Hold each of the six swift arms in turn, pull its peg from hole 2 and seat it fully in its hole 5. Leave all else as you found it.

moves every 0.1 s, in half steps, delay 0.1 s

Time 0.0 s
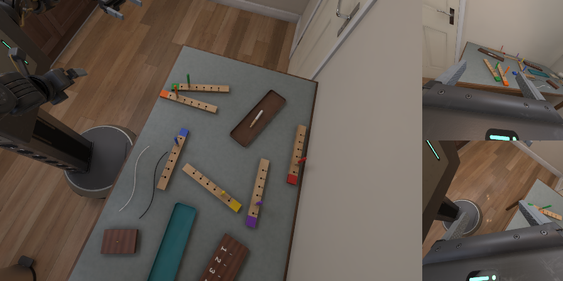C569 R393638350491573567584469544110e392558247 L422659458586507450451487414110e303676492

hold
B503500495
B509500482
Re492490504 B518499464
Re465458529 L508502496 B526499449
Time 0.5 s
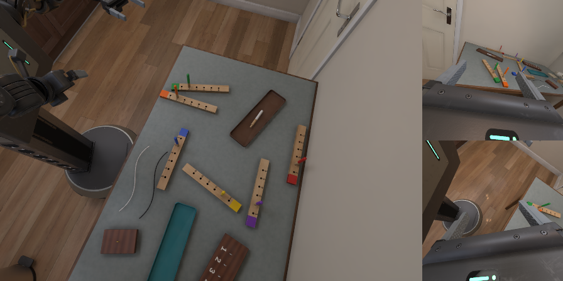C569 R398638345497573568587469537110e389557244 L434659450582507444445487418110e314676493

R508502496e456444545 B531498440
R504500498 B533498435
L498498499 B534498436
B530498443
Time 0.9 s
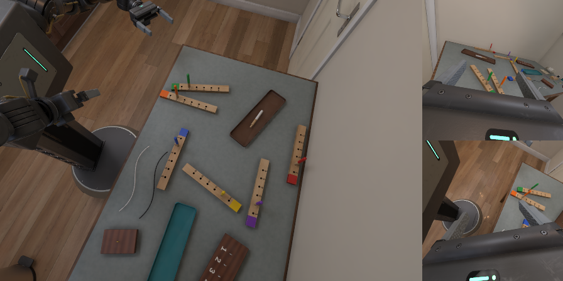C569 R408638331508573567593469522110e377550238 L462659429572507431432487428110e355676491

B524499453
B517499469
Re504506491 L494498505 B508500487
Re533562440 L493498510
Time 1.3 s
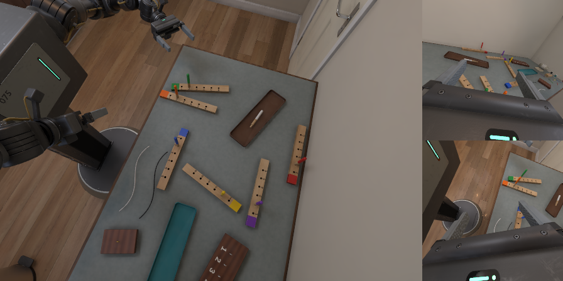C569 R414638321514573567594470513110e374551232 L477659413564507424425487435110e376676486

hold
R501500496 L500500497
hold
hold
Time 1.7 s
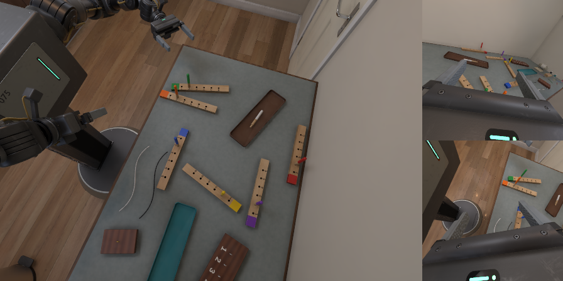C569 R413638321515573567594469513110e377558225 L476659413565507424425487435110e375676486

hold
hold
hold
hold
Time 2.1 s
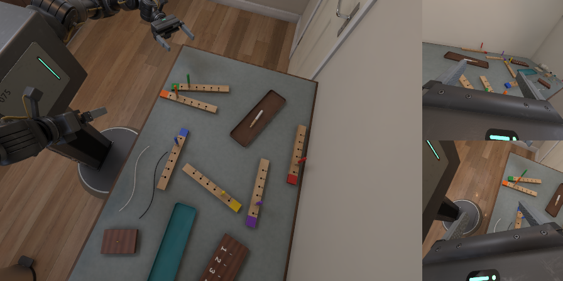C569 R413638321515573566594469513110e377558225 L476659414565507424425487435110e375676486

hold
R499502502 L499504502
R500514500e500514500 L500514500e500514500
R500532500e500532500 L500530500e500532500
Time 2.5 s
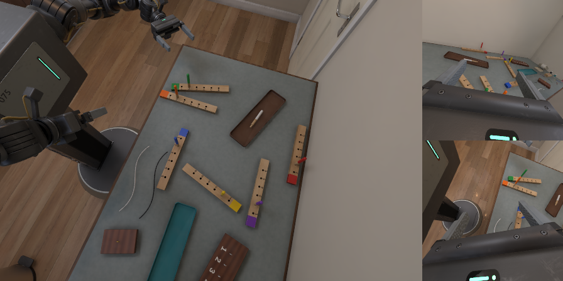C569 R413640322515573566594469513110e378559225 L476660414565507424425487435110e375677486

R500546500e503546500 L501544498e500544500
R500554500e508550499 L500554500e497550498
R500550500e506546499 L500552500e497548498
R498544499e500544500 L500544500e500544500
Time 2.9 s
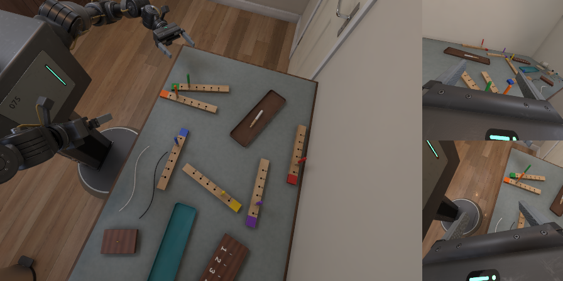C569 R413650322514573566594470513110e379569225 L476671414565507424425487435110e375687486

R500542500e498542499 L500542500e500542500
R500542500e497542500 L500540500e502542501
R500532500e490538500 L500530500e505538504
R500514500e488522499 L500514500
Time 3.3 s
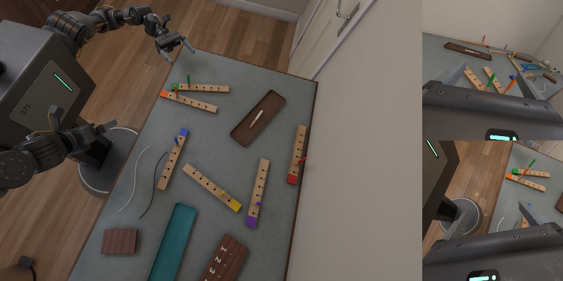C569 R413659322515573566594470513110e378578225 L476679414565507424425487435110e375696486

Re496506499
hold
hold
hold
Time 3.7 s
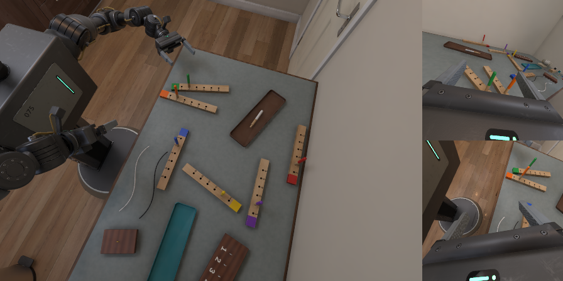C569 R413659322515573566594469513110e377578225 L476679414565507424425487435110e376697486

R518496499500500500460 L516496482502500501460
R538492496500500500460 L532488461505498504460
R557496488502502501460 L546484440506498505460
R567502481502506504460e519516495 L551484426509498504460
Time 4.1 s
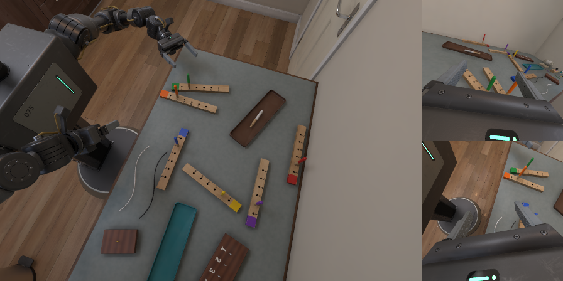C569 R420658321515573567594470513079e380580224 L482678406565510425426487434093e386694487

R571510473504510505462e521524489 L551484420511498506465
R566516470505512504500e527542475 L546486420511496508500
R561520466505512504500e525548471 L542488421510496507500e611446489
R557522465505512504500 L537490425511496506500e605458477
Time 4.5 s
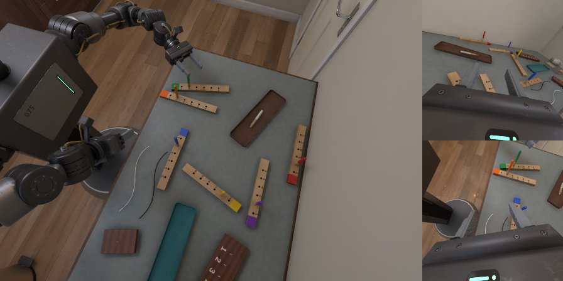C569 R434661314517572567596473504067e385588220 L492675389566519427428488432058e410684486

R553524467505512504500 L533494427511496508500
R555526467505514504500 L531496423511496508500
R558528464505516506500e519552475 L533496414511498508500
R563532457508516506500 L533496404513498510500
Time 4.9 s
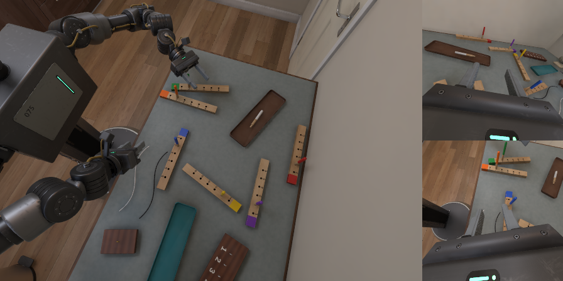C569 R446666307521570568597477494041e388596216 L499674373566528431430490429058e433683473

R562534454508516506500 L531498400514496511500
R562534454508518506500 L528498401516496509500
R563532457508518506500 L525500404516498509500
R563534457509518504500 L523502400516498512500e585438389
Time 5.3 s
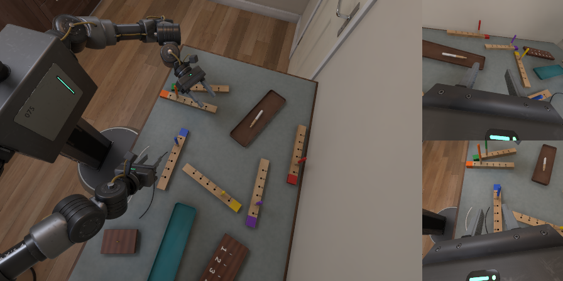C569 R459673297526567570597482481041e392606212 L505674352565540436432493427058e455678449

R564534456509518504500 L523504397515496514500e575416399
R562534454509520504500 L521506400516496512500e560406405
R564534456509520504500 L517508402514496511500e546414400
R563532457509518504500 L514508402513496512500e537424395
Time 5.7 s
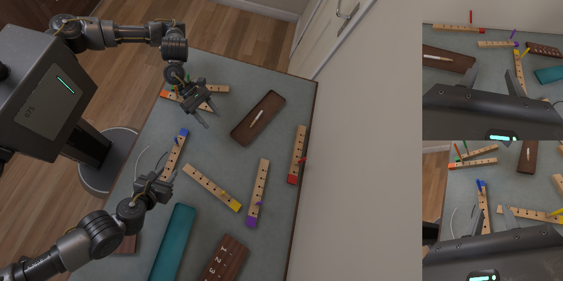C569 R473681288533563570593488467041e395615210 L509675330563552443435496424058e468661427

R564534456510516503500 L512512398513496512500e526428387
R567534455509518502500 L510514397513498512500e518442388
R564534456509518502500 L505518398512498511500
R563532457509516502500 L498522400512498511500
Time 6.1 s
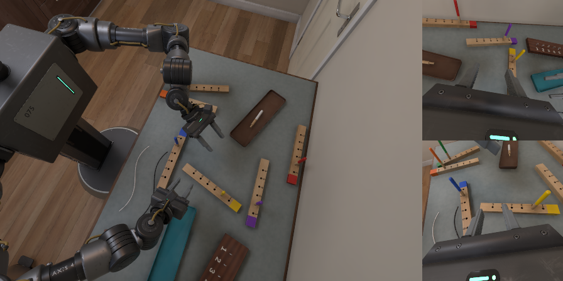C569 R486688278540559570589493455041e400624211 L512678309560563450437498422058e472649403

R564532456509516502500 L493530400510498513500
R565534457509516502500 L487540405509498512500
R564534458509514502500 L482552411509498512500
R562534462507512500500 L481568425510498510500
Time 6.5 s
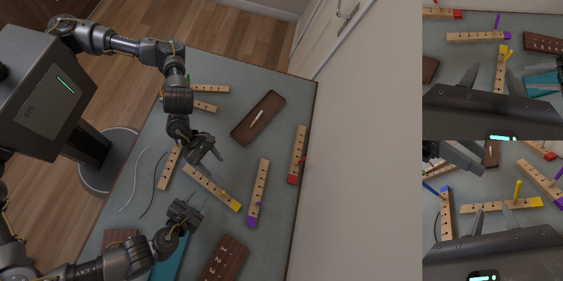C569 R500695269546555569584498446041e405634213 L509686289555571456439499421058e468647379

R558532466506512499500 L484578442508498509500
R548532476504510501500 L488578463504498508500
R537528488504508501500 L495570481502500507500
R521514496 L498544493502500504500
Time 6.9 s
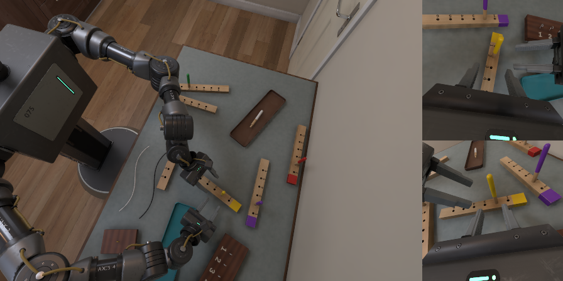C569 R510702263551553568580500440041e411643219 L507701280551576461440500420058e463652368

hold
R500498500
hold
hold
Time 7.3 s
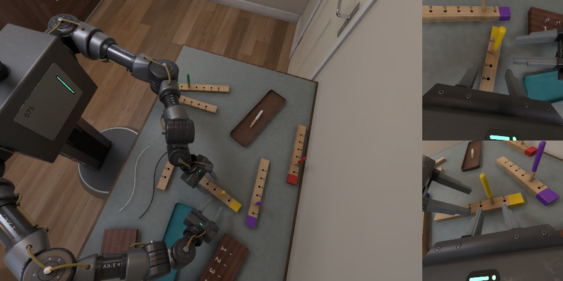C569 R511702263551553568580500439041e411644219 L507703280551577461440500420058e463653368

hold
R508504516 L504518498
R517510531 L508536496
R526516542 L511544496
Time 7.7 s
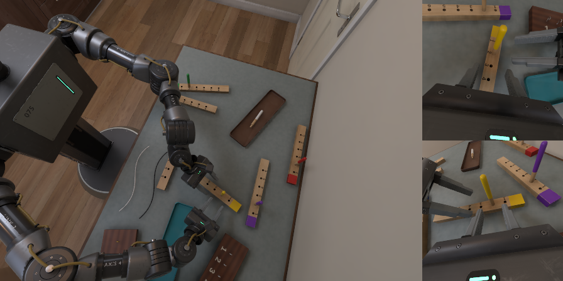C569 R513703266551553568580500440041e413645221 L507707279551577461440500420058e463655367

R530516540 L511540496
R527514538 L506530495498502499500
R521510531 L502520497
R514508521 L501508498
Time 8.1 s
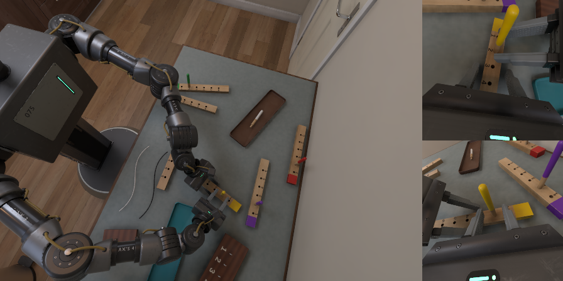C569 R519707274551553568580500440041e419649229 L509714278551577461439500421058e462659367

R510504513 L500502500
hold
hold
hold
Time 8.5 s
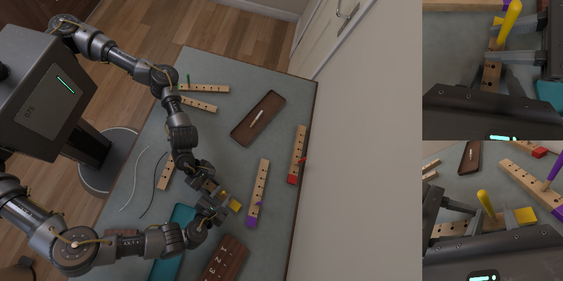C569 R520707275551553568580500439041e420650231 L509714278551576461439500421058e462659367

R499500502500502500460 L500500500500500500460
L500500500500500500460
R500500500 L500500500500500500460
L498500499500500500460
L498500499500500500465
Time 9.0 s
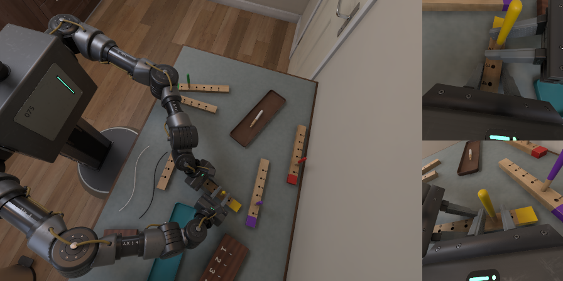C569 R520707275552553567579500439018e420649230 L509714278551576461439500421035e462659367

hold
hold
hold
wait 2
L500506500503500502500
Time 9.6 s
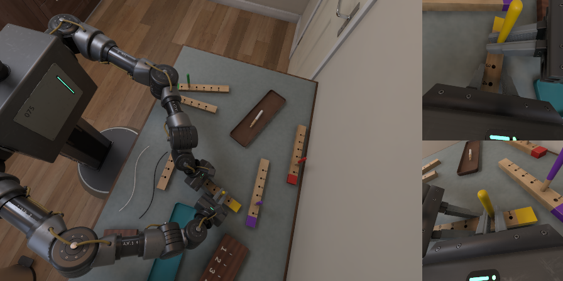C569 R520707275552553567579500439010e420649230 L509714278551577461439500421034e462659367

R500496500 L499510502505500506500
R499492502 L499512502
R502486501 L499514502
R502476501 L500514503504500505500
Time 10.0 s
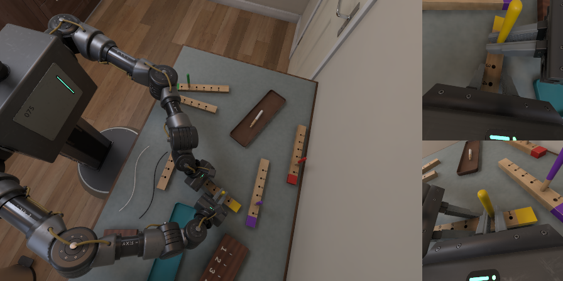C569 R520707275552553567579500439010e420649230 L509714278550577461439500421034e462659366

R500470503 L500512503
R500470500 L500506503502500501500
R500482500 L502500501498500499500
R501488498
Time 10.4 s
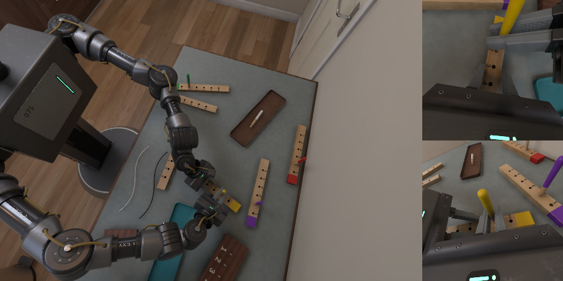C569 R520701275552553567579500439010e419645229 L509714278550578461439500421034e462659366

R500492500 L502498501
hold
L502500501500500497500
hold
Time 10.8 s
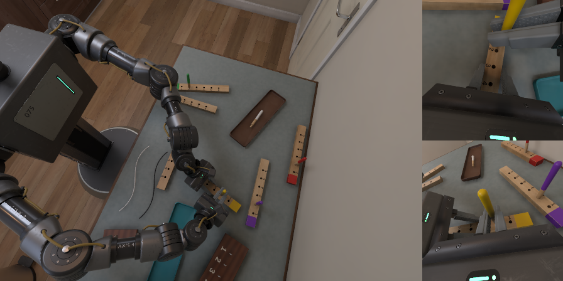C569 R520700275552553567579500439010e419645229 L509714278550577462439500420034e462659366

L500500500
L500500500498502499517
L500500500498500499500
R498500503 L499498502
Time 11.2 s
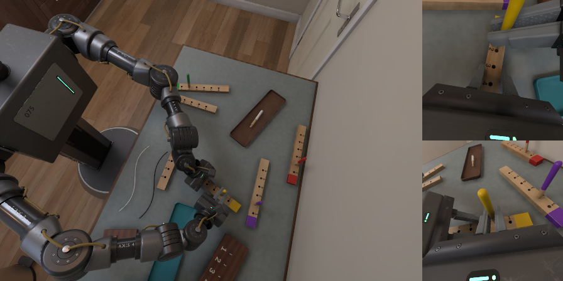C569 R520700275552553567579500439010e419645229 L509714278550577461439500421038e462659366

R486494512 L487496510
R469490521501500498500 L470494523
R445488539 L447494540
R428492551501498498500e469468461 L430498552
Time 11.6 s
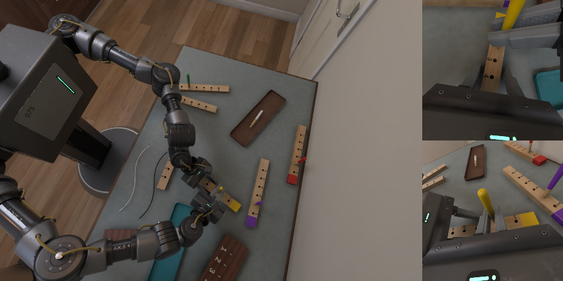C569 R514699280553552567579500439010e415642224 L503713283551577461439500420051e464660372

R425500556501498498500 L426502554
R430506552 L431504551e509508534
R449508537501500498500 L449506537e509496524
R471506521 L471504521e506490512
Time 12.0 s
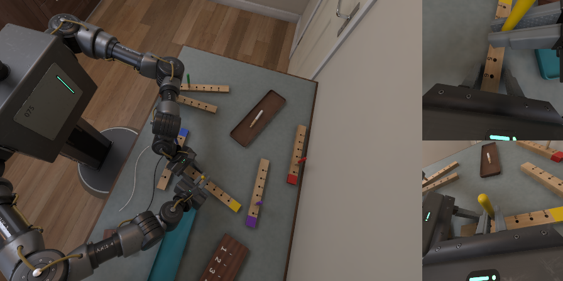C569 R500699291553551568579499439010e410638218 L489714293551576461439500421051e466663381

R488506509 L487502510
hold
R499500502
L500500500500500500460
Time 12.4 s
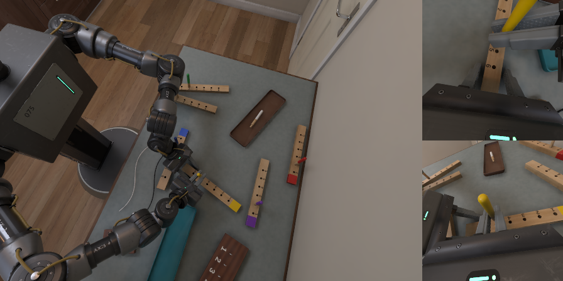C569 R499700292553551568579499439010e410638218 L488714295551577461439500420051e467662381

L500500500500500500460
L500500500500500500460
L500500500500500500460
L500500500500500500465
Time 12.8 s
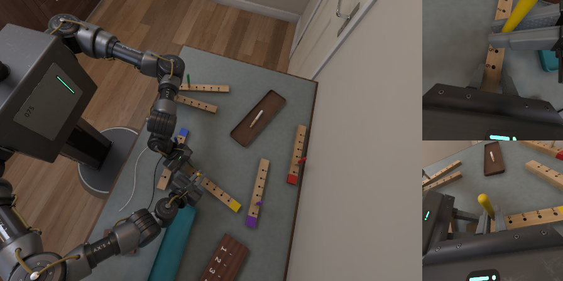C569 R498700292553551568579499439011e410638218 L488714295551577461439500420034e467662381

hold
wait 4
R500500500496500505500
R498502499491500508500
R500504497489500512500
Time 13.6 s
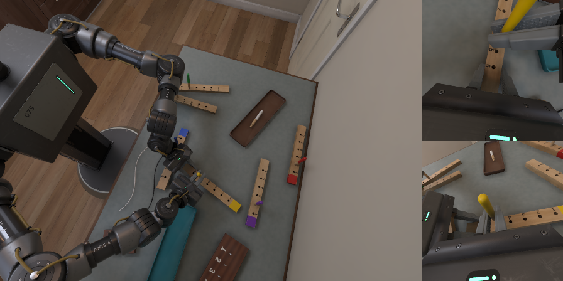C569 R498701292551555566579500439011e411636219 L488714295551577461439500420034e467662381

R500508497489500512500
R500508497491500508500
R498508499494500505500
R498504499
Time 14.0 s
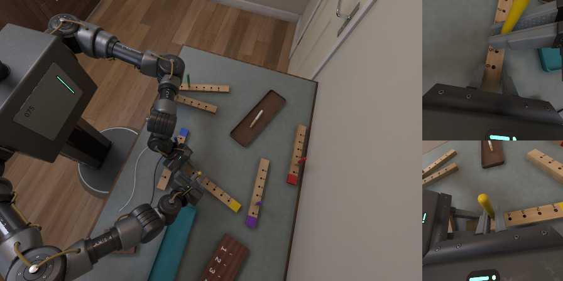C569 R498702291548561563579501439011e412633221 L488714295551577461439500420034e467662381

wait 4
R500500500
R500502500
R500504500
R500508500
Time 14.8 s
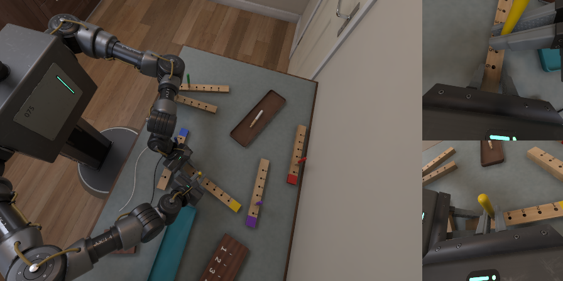C569 R498702291548562563579501439011e413633221 L488714295551577461439500420034e467662381

R500510500
R500510500
R500510500
R498512499
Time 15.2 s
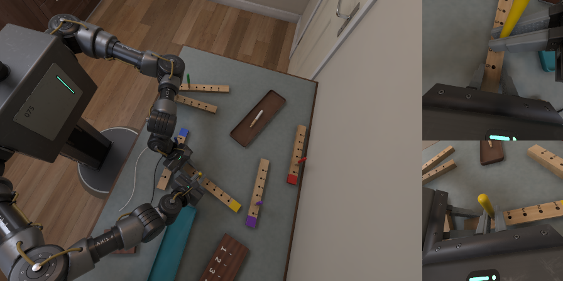C569 R498704291548562563579501439011e413635222 L488714295551577461439500421034e467662381

R500514500
R500516500
R500516500
R500514500
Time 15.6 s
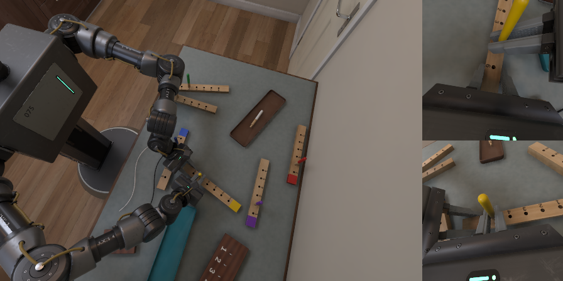C569 R498706291548561563579501439011e413636222 L488714295551577461439500421034e467662381

R500518500
R500522500
R500522500
hold
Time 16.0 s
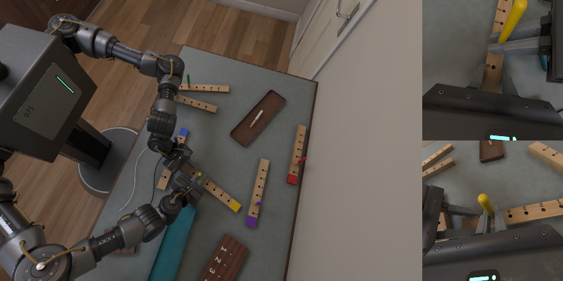C569 R498707291548561563579501439011e413637222 L488714295551577461439500421034e467662381

hold
R500508500 L498502499502500501500
R500502500 L498506499e501488496
R500500500 L500506500502500504500
R500498500
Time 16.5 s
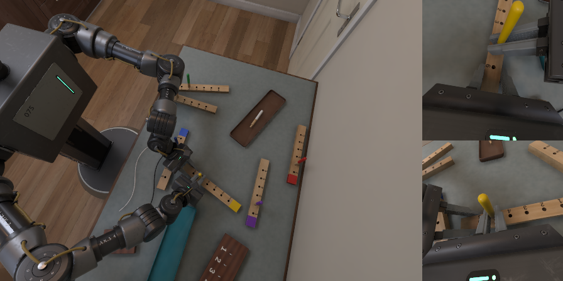C569 R498708291548562563579501439011e413637222 L488714295551577461439500420034e467660381

R500496500 L499506502
hold
hold
R500502500 Le501492498
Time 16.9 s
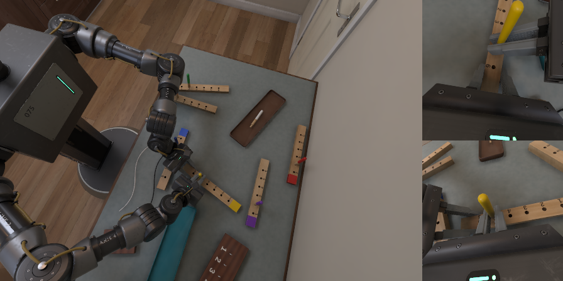C569 R498708291548562563579501439011e413637222 L488714295551577461439500420034e467660381

R500508500500500500529 L499504502503500502521
hold
R500510500
R500504500 L500502500
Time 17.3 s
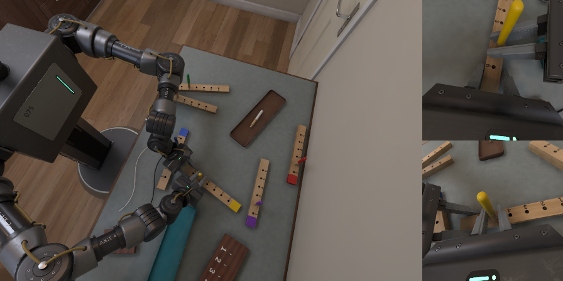C569 R498709291548562563579501439036e413638222 L488715295550577462439500421053e467659381

hold
hold
R497498498
R486488482 L500496500e503486500
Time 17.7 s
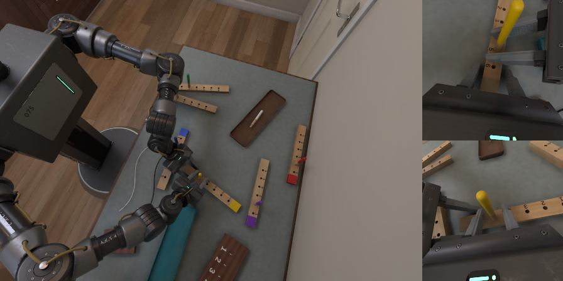C569 R498709291548562563579501439040e413638222 L488714295550578462439500421055e467659380

R468474463 L499490502e506474502
R444462448501498498500 L497464508498504499500e507446510
R426456446 L498442516498508499503e513426525
R413462466501496498500 L509430524498520496500e517438553
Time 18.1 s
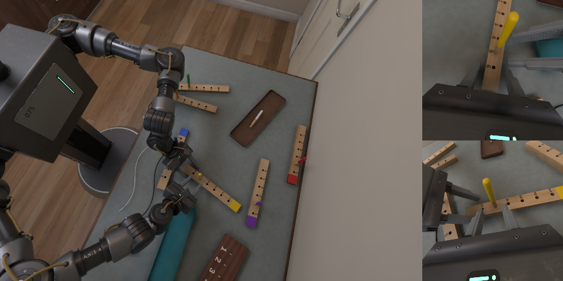C569 R485701280548561563580501439040e402632211 L488706297549577459436500423055e469649383

R407470497501496498500 L523434530495532496500e517462583
R417482543503494500500e465486476 L535446534494538495500
R434492580503494500500e498494499 L538456536492538494500
R455496602502494497500e530496523 L534466541492538494500
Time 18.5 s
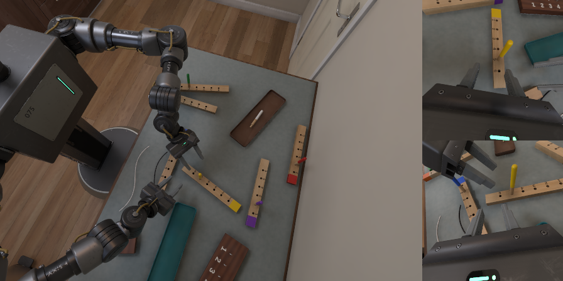C569 R470697288547559566581500442040e395628206 L494695303541574446420500440058e472643401

R467504606e548504539 L528480546492538497500
R478510604503496500500e555508544 L515482549492538497500
R486516595503496500500e555516547 L503488552491538496500
R495520566e542520537 L489494554490538497500
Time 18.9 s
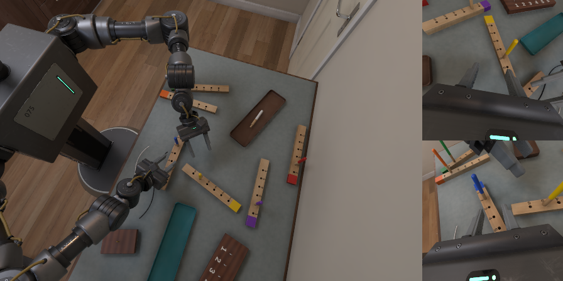C569 R466699310545558568583500444040e405630214 L497692313526569433407500464058e471646420

R498520539501498498500e526518522 L477500553491538498500
R501512516 L468504551491538498500
L461506548491540498500
L458508549492538501500
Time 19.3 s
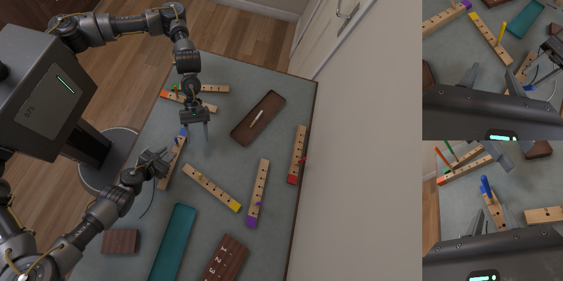C569 R466702315545557568583500445040e409633217 L491692324507564424400501491058e467649436

L454510550492538501500
L448518548492538501500
L446526544492538501500
L453538532493534502500
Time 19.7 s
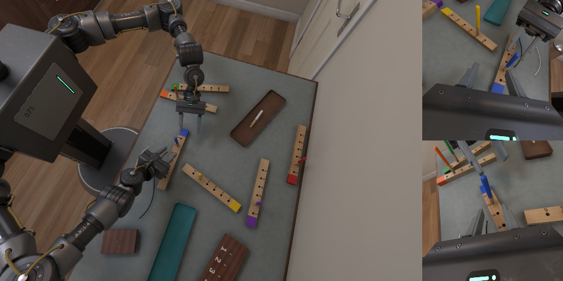C569 R466702315545557568583500445040e409633217 L481696334485560421402501519058e463653446

L464546521495528504500
L480534510496518502500
hold
hold
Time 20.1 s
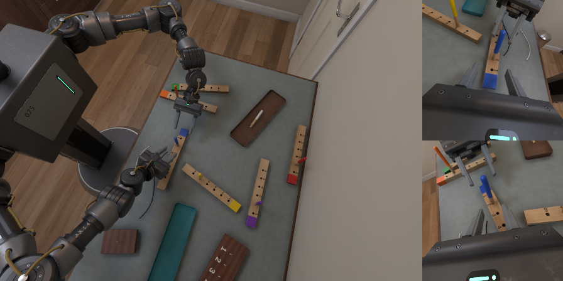C569 R466702315545557568583500445040e409633217 L476702337474557422405500532058e462656447

hold
hold
hold
R508506516 L495520494
R517514531 L490540487
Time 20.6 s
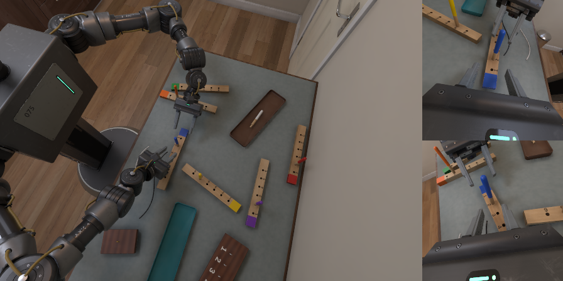C569 R466702315545557568583500445040e410633218 L476702337474557422405500532058e462657446

R523518540 L490548487502498501500
R524518541 L496542489
R522516537 L497532490
R519512532 L498522493
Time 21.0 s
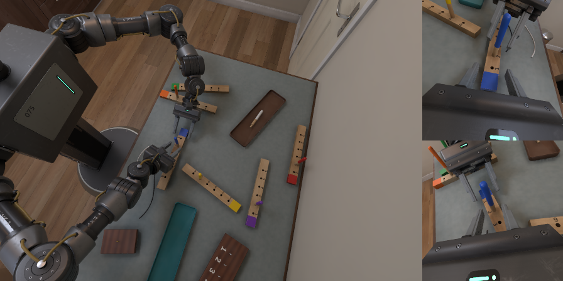C569 R471706323545558568584500445040e416637226 L474712334474557422405499532058e463662444

R513508522
R508506513500498500500 L498504499
R504502505
hold
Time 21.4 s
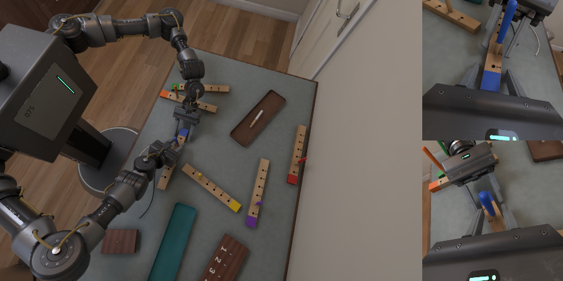C569 R473708327544558569584500446040e419638229 L474714334474557422405500531058e463663443

hold
R500500500500500500460 L500500500500500500460
L500500500500500500460
L500500500500500500460
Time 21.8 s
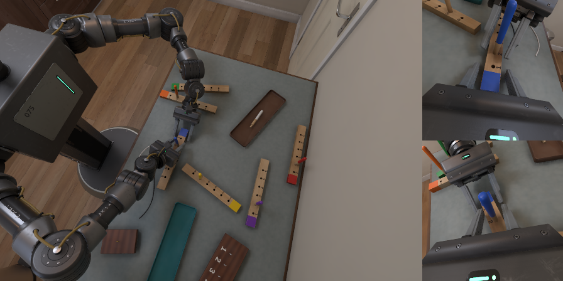C569 R473708328544558569584500446033e419638229 L474714334474557422405500531043e463663443

L500500500500500500460
L500500500500500500490
L500500500500500500490
L500500500500500500490
